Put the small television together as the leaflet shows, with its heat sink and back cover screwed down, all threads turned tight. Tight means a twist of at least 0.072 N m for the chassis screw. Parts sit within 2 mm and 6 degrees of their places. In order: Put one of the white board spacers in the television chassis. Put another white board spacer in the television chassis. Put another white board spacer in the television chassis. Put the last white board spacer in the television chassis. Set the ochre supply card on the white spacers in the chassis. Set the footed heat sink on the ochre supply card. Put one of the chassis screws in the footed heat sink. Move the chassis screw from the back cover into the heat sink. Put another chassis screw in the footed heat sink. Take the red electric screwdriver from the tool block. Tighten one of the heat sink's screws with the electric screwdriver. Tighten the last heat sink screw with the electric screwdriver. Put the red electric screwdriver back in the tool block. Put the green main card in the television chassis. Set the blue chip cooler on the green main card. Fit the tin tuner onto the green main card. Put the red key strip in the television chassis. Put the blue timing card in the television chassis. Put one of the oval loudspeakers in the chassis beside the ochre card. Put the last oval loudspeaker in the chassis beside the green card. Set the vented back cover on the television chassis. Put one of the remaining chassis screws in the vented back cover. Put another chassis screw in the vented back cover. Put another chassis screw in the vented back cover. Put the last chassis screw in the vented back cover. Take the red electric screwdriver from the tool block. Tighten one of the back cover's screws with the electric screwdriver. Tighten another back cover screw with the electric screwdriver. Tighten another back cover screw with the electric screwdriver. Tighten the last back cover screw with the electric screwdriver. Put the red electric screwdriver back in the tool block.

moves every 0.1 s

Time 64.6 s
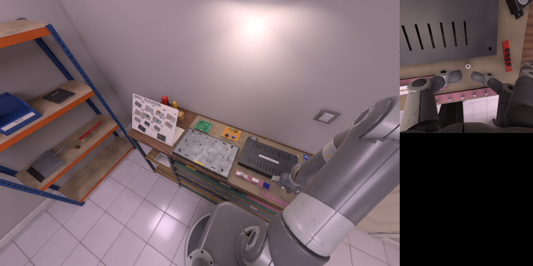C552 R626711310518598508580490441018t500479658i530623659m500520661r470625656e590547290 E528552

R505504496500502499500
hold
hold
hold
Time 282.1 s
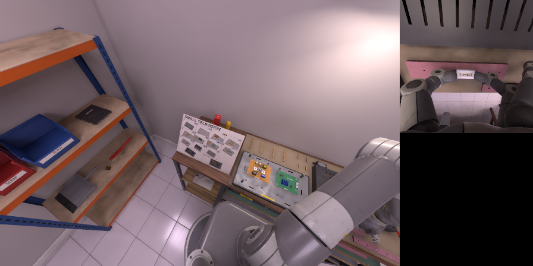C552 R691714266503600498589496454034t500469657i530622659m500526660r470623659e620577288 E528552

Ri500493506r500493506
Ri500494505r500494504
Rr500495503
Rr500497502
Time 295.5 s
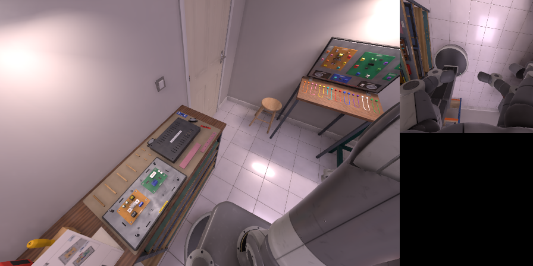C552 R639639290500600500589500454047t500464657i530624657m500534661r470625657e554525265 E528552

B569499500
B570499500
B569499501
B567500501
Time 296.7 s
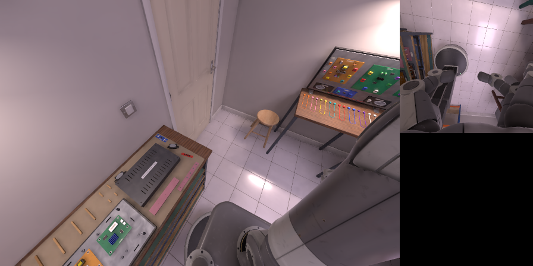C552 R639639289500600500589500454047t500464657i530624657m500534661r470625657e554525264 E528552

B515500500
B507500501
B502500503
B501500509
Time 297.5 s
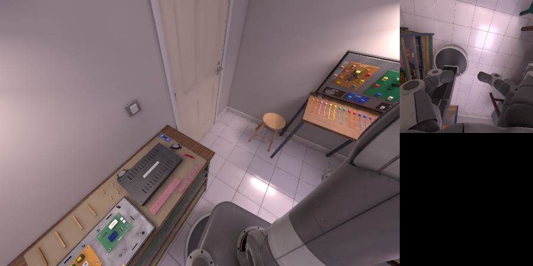C552 R639639290500600500589500454047t500464657i530624657m500534661r470625657e554525265 E528552

R500500501 B504500541
B505500547
B505500553
R499500500500499500500 B506500558
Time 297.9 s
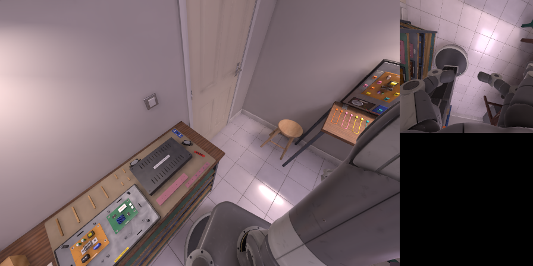C552 R639639290500600500589500454047t500464657i530624657m500534661r470625657e554525265 E528552

B506500563
R500500501 B507500567
B507500571
B508500575
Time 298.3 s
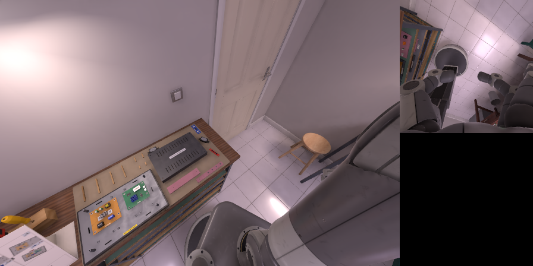C552 R639639290500600500589500455047t500464657i530624657m500534661r470625657e554525265 E528552

B508500577
B508500579
B508500581
B509500583
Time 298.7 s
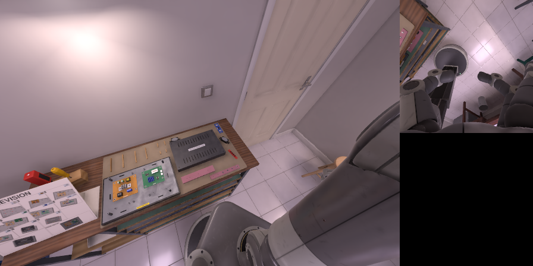C552 R639639290500600500589500455047t500464657i530624657m500534661r470625657e554525265 E528552

B509500583
B509500583
B508500583
B508500582
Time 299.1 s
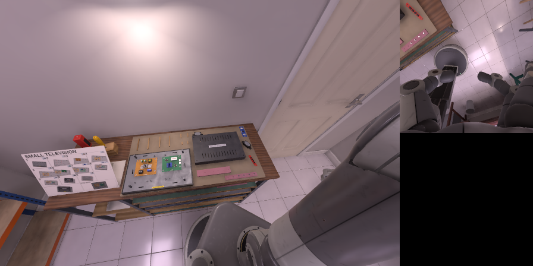C552 R639639290500600500589500455047t500464657i530624657m500534661r470625657e554525265 E528552

B508500580
B509500578
B508500574
B507500571
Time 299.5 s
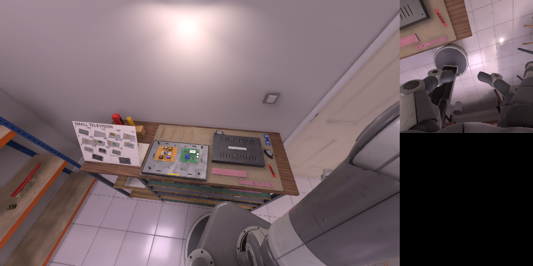C552 R639639290500600500589500455047t500464657i530624657m500534661r470625657e554525265 E528552

B507500567
B507500563
B506500558
B506500552
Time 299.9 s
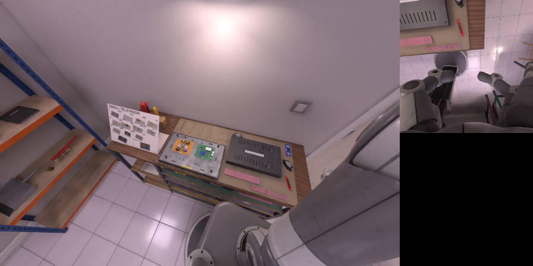C552 R639639290500600500589500455047t500464657i530624657m500534661r470625657e554525265 E528552

B505500546
R500500499 B504500540
B504500533
B503500526
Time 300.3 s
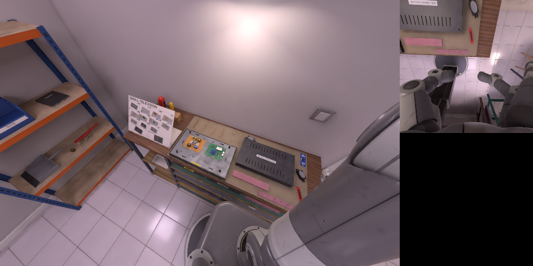C552 R639639290500600500589500455047t500464657i530624657m500534661r470625657e554525265 E528552

R501500500 B502500520
B502500513
R500500499500501500500 B501500506
hold
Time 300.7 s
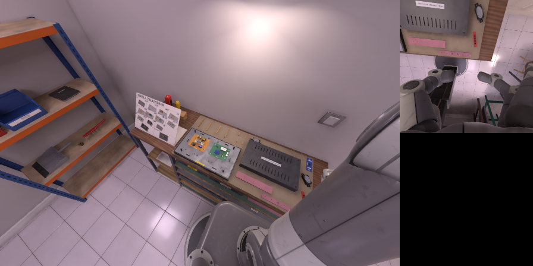C552 R639639290500600500589500455047t500464657i530624657m500534661r470625657e554525265 E528552

hold
hold
hold
R512497504t500501500m500499499
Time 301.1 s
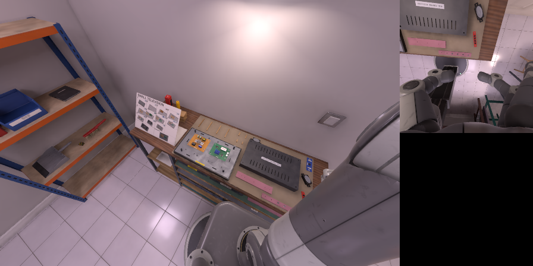C552 R639639290500600500589500454047t500464657i530624657m500534661r470625657e554525265 E528552

R523496508500499500500t500509500m500491499
R529509510500498500500t500511501m500488500
R528526509500497499500t500511500m500488500
R520544506500496499500t500511500m500489500
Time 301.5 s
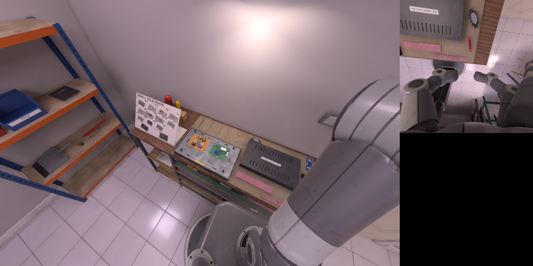C552 R650643293500600499590500457028t500473658i530624657m500524660r470625657e562531279 E528552

R511555504500496499500t500508500m500495500
R506560502500496498500t500503500m500499500
R503561501500496498500t500500498i500498502m500493497r500499501
R502561500501495498500t500499499i500501500m500498500r500500499
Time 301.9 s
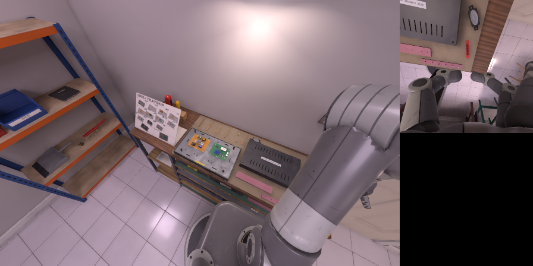C552 R654669295500600498593499463016t500479658i530624657m500518660r470624657e574541292 E528552

R502561501501495498500t500501498i500499501m500495498r500499500
R502557500500496498500t500509496i500495504m500488494r500497503e524526518
R501551500500497498500t500501500i500499500m500499500r500503497e523525515
R500544501501498498500t500505498i500500499m500493497r500502498e521522510
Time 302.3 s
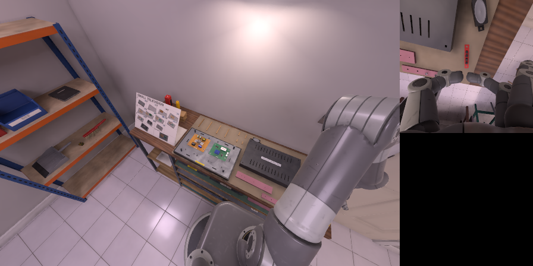C552 R655694295502600498595498470003t500483655i530618663m500509656r470620661e586553300 E528552

R501538500501498498500t500498502i500505496m500508504r500504496
R501530500t500499502
R501522500500499499500
R500512500i500505496
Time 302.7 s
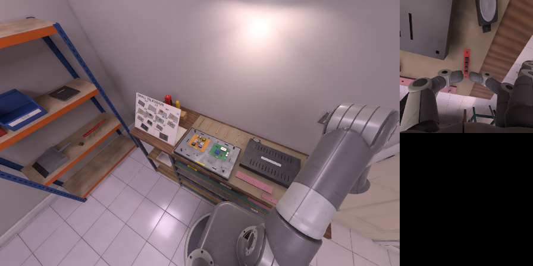C552 R655707295503600499596497471010t500482657i530621661m500515659r470624657e593561303 E528552

Rm500501501
hold
Ri500503497
R500500500
hold
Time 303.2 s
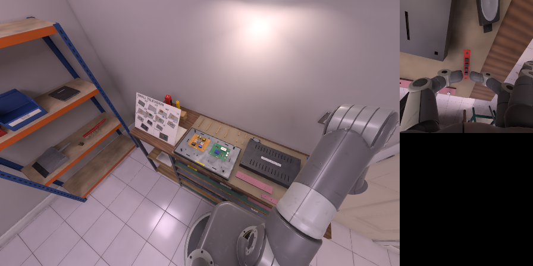C552 R655709295504600499596496472013t500481658i530622659m500517660r470624657e593561303 E528552

hold
hold
R501507499
R502513499
R502516499
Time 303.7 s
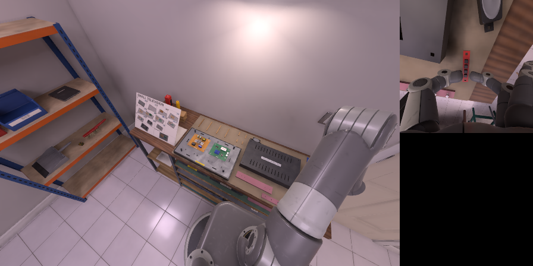C552 R656713295503600499596496472013t500481658i530622659m500517660r470624657e595563303 E528552

R501515499501499500500
R500512499
R501508500
R500504501
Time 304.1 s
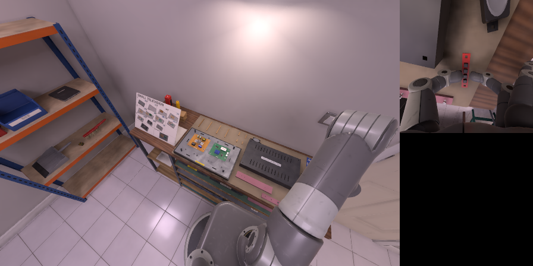C552 R656717295503600500596497473013t500481658i530622659m500517660r470624657e599566303 E528552

R500501500
hold
hold
Rt500504500i500502498m500496500
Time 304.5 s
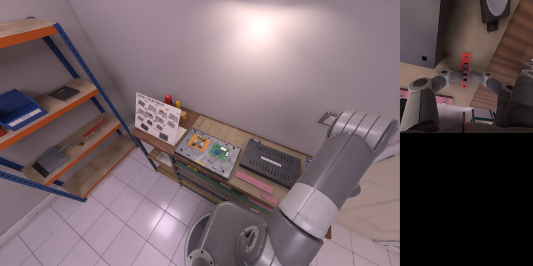C552 R656718295503600500596497473012t500481658i530622659m500517660r470624657e599566303 E528552

Rt500505500m500495500
Rm500495500
Rt500504500i500503497m500495500
Rt500504500m500495500
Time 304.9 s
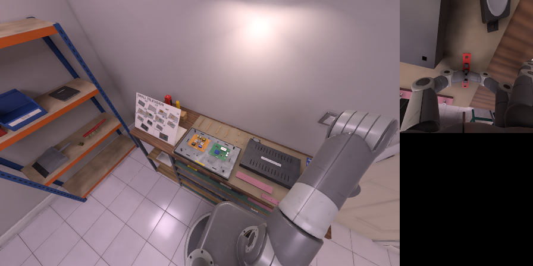C552 R656718295503600500596497473002t500486658i530621660m500511660r470624657e599566303 E528552

Rm500495500
Rt500500499i500503497m500498498r500499501
Ri500500499m500497497r500495504
Ri500499501r500494505
Rm500498499r500493505
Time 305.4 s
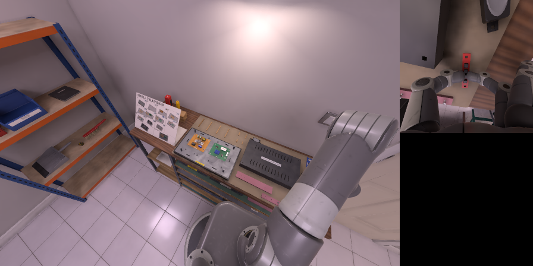C552 R656718295503600500596497473002t500485658i530618663m500510660r470621660e599566303 E528552

Ri500501499r500495504
Rt500502499r500495504
hold
R500498500i500498502r500497503
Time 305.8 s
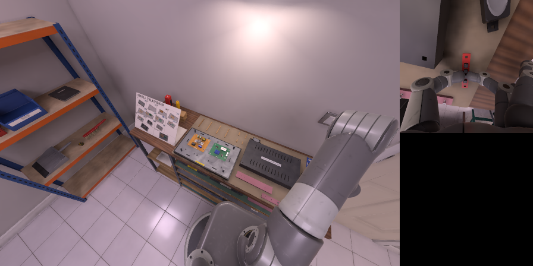C552 R656718295503600500596497473002t500485658i530619662m500510660r470615664e599566303 E528552

R500491500i500496503
R498483501
R491475506500498500500i500499500r500499500
R482470514500495500500i500499501r500501499
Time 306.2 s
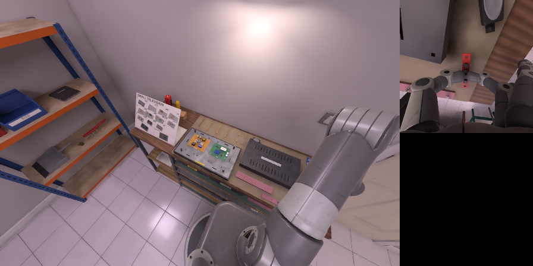C552 R654711296504600500596497474002t500485658i530615665m500510660r470613666e594561302 E528552

R472468523499492500500i500498501r500501499
R462472530499490500500r500499500
R456480536499488500500i500499500r500499501
R452489539500487501500i500499500
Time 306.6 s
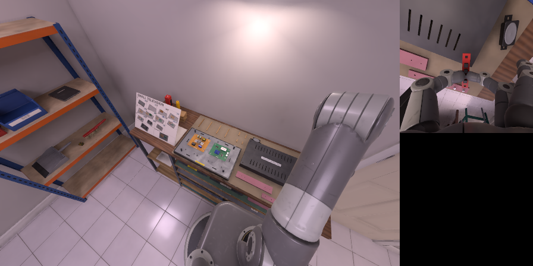C552 R639699309504600500599496488002t500485658i530613666m500510660r470613666e577550303 E528552

R451495540500486501500
R450498540500486500500e463495508
R450499540500485500500
R450500540500484501500
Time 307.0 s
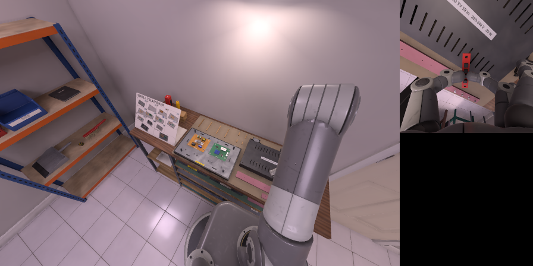C552 R617697327504600501599495510002t500485658i530612666m500510660r470613666e561548305 E528552

R451500540500484501500
R451500540500484500500
R450500540500483500500
R450500540500483501500
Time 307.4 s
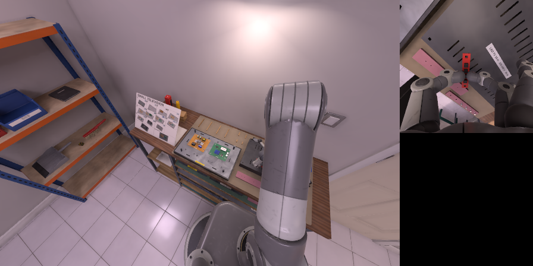C552 R595697345504600502594496535002t500485658i530612666m500510660r470613666e547548307 E528552

R451500540500483501500
R451500540500484500500
R450500540500484500500e471510506
R449500540500484501500e473512506
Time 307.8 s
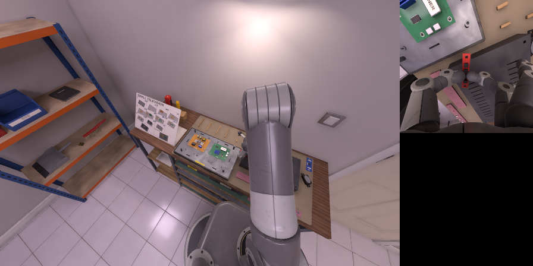C552 R573697363503600502582496558002t500485658i530612666m500510660r470613666e535552310 E528552

R450500540501484501500
R451500540501485500500
R451501540500486500500
R451503539500487500500
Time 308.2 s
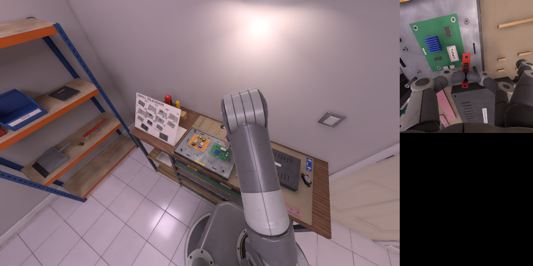C552 R551697381503600502566497575002t500485658i530612666m500510660r470613666e525559314 E528552

R455506536501488500500
R460507533501490501500
R466509527501492501500
R472511523501494500500
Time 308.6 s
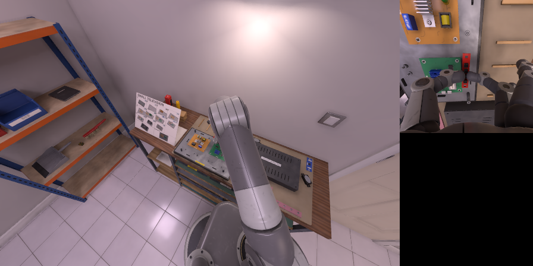C552 R533701395502600503553497585002t500485658i530612666m500510660r470613666e518569318 E528552

R478511518501496500500
R485510512501497501500
R493506506
hold
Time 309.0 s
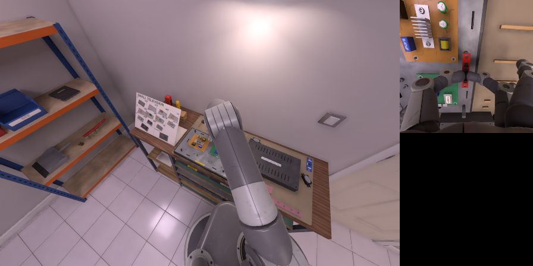C552 R526705401502600503549497587002t500485658i530612666m500510660r470613666e516575321 E528552

R500499500500500500500
hold
hold
hold
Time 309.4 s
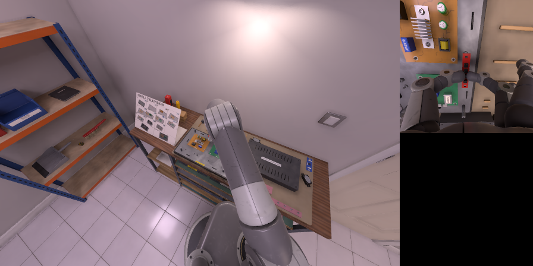C552 R526705401502600503549497587002t500485658i530612666m500510660r470613666e516575321 E528552

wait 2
R501501500
R501503499
R501505498501500501500
R501506499
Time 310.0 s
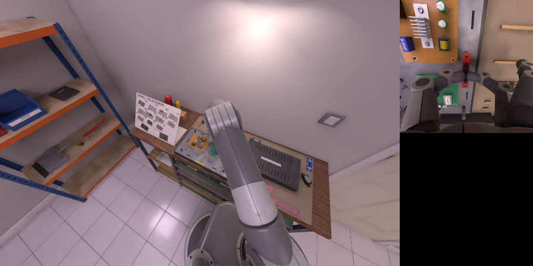C552 R526706401501600504549496587002t500485658i530612666m500510660r470613666e516575322 E528552

R501505500
R500506500
R500506499
R500505499
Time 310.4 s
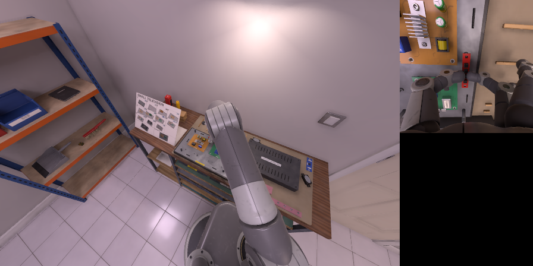C552 R526709401501600504549496587002t500485658i530612666m500510660r470613666e517577322 E528552

R500505500e497504501
R500505500e497504501
Re499502501
hold
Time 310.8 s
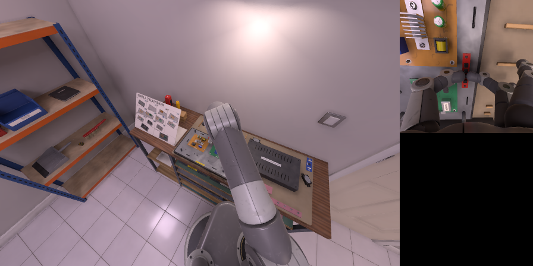C552 R526710401501600504549496587002t500485658i530612666m500511660r470613666e516578323 E528552

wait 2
Ri500501500r500500499
Rt500501500m500499500r500500499
Rt500499500i500499500m500501500r500501500
Rt500498500i500499500m500502500r500501500
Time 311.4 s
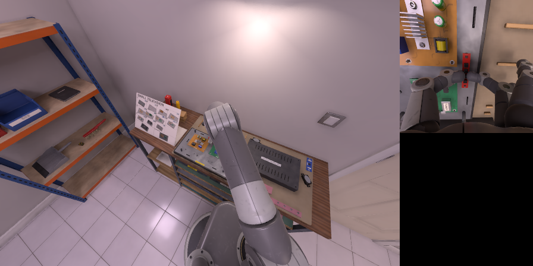C552 R526710401501600504549496587002t500485658i530612666m500511660r470615665e516578323 E528552

Rt500496500m500504500
Rt500495500m500505500
Ri500506496m500506500r500503498
Ri500508495r500506495
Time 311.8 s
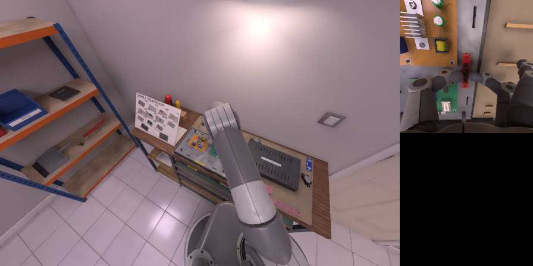C552 R526711401501600504549496587011t500481658i530613666m500515660r470610669e516578323 E528552

Ri500510493r500514489
Ri500507494
Ri500504496
Ri500503498r500505496
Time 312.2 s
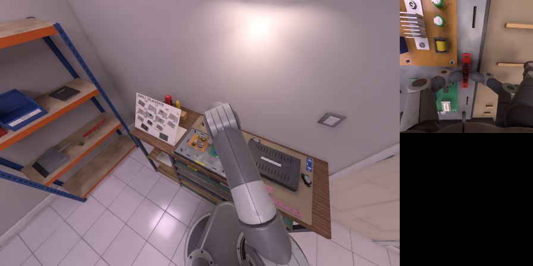C552 R526711401501600504549496587015t500480658i530623658m500518660r470622660e516578323 E528552

Rr500504497
hold
hold
R504489499500501500500t500494500m500506500
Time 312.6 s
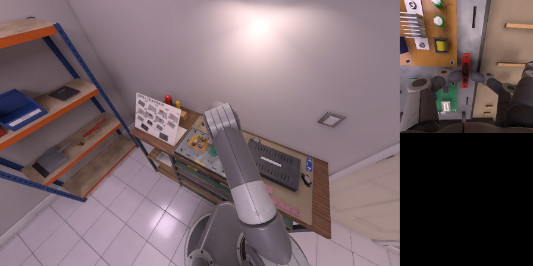C552 R526710401501600504549496587015t500480658i530624657m500518660r470624658e516578323 E528552

R511478497500503500500t500486500m500514500
R526476492500509500500t500481505m500522509
R541480488500516500500t500478515m500522516
R552483486499523501500t500474517m500526516
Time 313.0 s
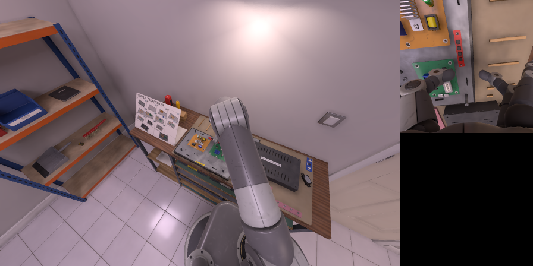C552 R540700397501600504564496576058t500460666i530624657m500542672r470624658e520570320 E528552

R557484484499527501500t500479513m500519510
R558487483499529500500e513490497
R557491483499530500500e512495500
R555494484499531500500e514498502
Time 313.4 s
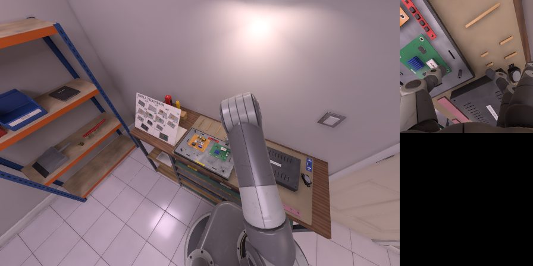C552 R565695389502600502592498540092t500441677i530624657m500556678r470624658e527565319 E528552

R555496485500531500500t500499499e514501504
R553498485500531500500
R550499485499530500500
R550500485499530500500
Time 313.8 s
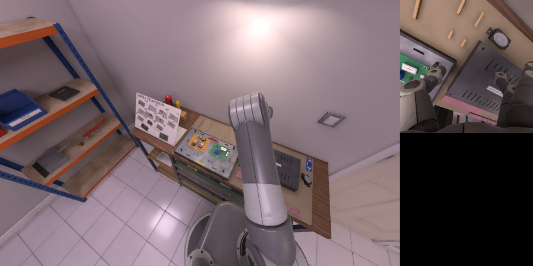C552 R588694382502600501600498493092t500441676i530624657m500557678r470624658e534567321 E528552

R550500486500531500500
R549500486500531500500
R548500486500531500500
R548500486500531500500
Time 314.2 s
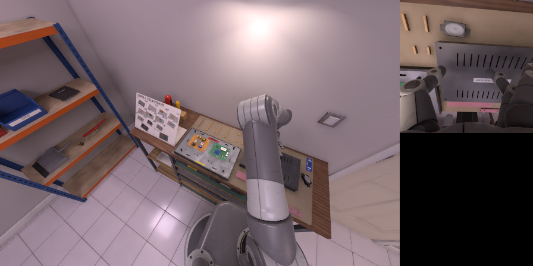C552 R607695377501600500588499452092t500441676i530624657m500557678r470624658e542571325 E528552

R549500486500531500500
R549500486500531500500
R549500486500530500500
R550500486500530500500e525521507
